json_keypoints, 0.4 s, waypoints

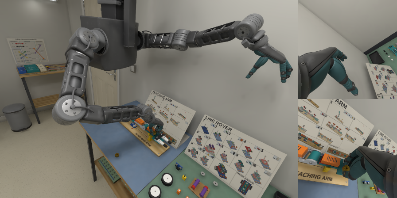R 371 -49 992, 0 -1 -100, 52 85 -1, 16, tips 15 32 124, 24 63 125, 6 63 125, -11 43 56. L 790 54 1452, 14 25 -96, -99 2 -14, 96, tips 15 12 123, 21 -106 124, 4 -106 125, -13 -107 122. Base. Camera 633 -673 1591, -41 78 -47, 85 51 10
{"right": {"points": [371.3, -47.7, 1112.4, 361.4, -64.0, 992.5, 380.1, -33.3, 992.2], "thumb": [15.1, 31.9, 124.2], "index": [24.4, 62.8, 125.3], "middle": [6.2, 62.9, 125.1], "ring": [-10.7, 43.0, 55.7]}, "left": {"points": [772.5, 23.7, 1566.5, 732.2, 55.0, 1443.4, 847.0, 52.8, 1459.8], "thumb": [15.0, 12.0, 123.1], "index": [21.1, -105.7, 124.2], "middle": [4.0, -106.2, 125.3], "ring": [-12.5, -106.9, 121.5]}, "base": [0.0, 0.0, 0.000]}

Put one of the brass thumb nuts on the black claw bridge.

{"right": {"points": [393.7, -43.2, 1106.0, 391.3, -53.8, 986.0, 394.9, -32.8, 985.9], "thumb": [16.1, 45.9, 119.7], "index": [22.7, 54.6, 122.7], "middle": [5.8, 57.3, 122.5], "ring": [-10.8, 43.0, 55.6]}, "left": {"points": [772.6, 23.9, 1566.7, 732.3, 55.2, 1443.6, 847.1, 52.9, 1460.0], "thumb": [15.0, 11.9, 123.1], "index": [21.1, -105.6, 124.2]}, "base": [-0.1, 0.1, 0.000]}
